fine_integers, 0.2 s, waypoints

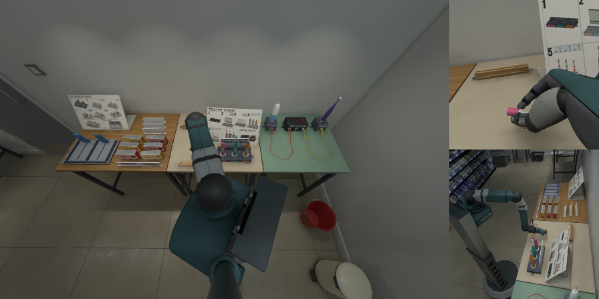R 464 -385 67, 72 -2 -69, -2 -100 1, 2, tips 15 33 124, 16 58 126, 6 44 69. Base. Head -64 57. Camera -29 110 1055, 24 -48 -84, -90 -44 0
46416,-38531,6676,28721,-166,12301,246,1544,3337,12446,1576,5793,12562,633,4373,6870,0,0,0,-11136,10016

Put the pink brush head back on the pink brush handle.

43521,-39058,9959,30406,1721,8460,76,1671,3840,12344,1623,5385,12444,624,4361,6903,8,0,3,-11132,10015
